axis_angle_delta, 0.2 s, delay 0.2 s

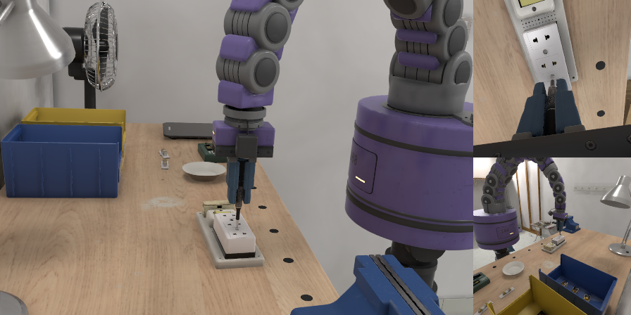R 473 251 115, 0 1 -100, -100 -2 0, 14. Base. Camera 617 1091 443, -15 -94 -29, -99 14 6

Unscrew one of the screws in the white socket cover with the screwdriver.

position: 0.3 0.1 -0.4; rotation: 0.00 0.00 1.00 52.1; gripper: 0.4
base: 0.0 0.0 0.0
